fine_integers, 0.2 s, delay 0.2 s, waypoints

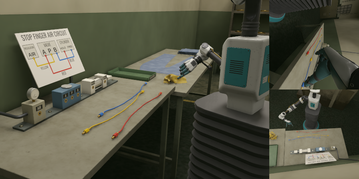R 548 -337 112, 66 30 -69, -41 91 0, 72, tips 15 -12 123, 16 106 124, 6 44 75, -10 40 67, -21 39 59. Base. Camera -399 1070 557, 66 -68 -31, -71 -71 3
54754,-33748,11240,-4940,22847,2179,7199,1509,-1227,12299,1551,10550,12380,590,4393,7464,-1012,3977,6684,-2105,3870,5934,0,0,0

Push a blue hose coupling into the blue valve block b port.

54472,-32616,11240,-6125,22212,2456,7097,1492,-1200,12307,1571,10563,12422,591,4392,7454,-1023,3947,6721,-2156,3844,5987,-1,0,0
